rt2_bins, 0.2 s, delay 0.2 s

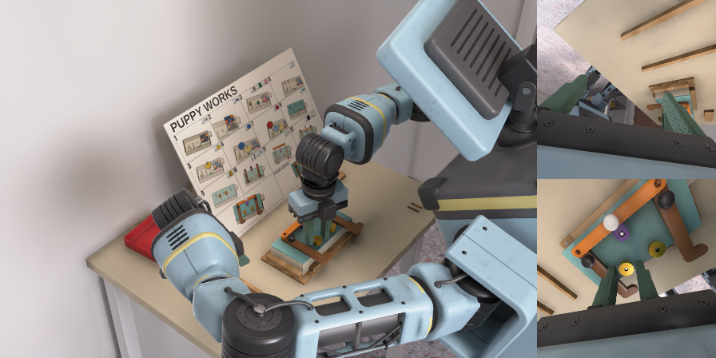R 445 114 67, 0 -1 -100, -40 -92 1, 27. L 443 339 114, -34 -37 -86, 74 -67 -1, 110. Base. Camera -161 980 1068, 50 -59 -63, -77 -64 -1

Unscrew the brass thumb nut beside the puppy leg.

0 128 128 127 128 128 71 194 128 128 128 128 128 128 0 128 128 128
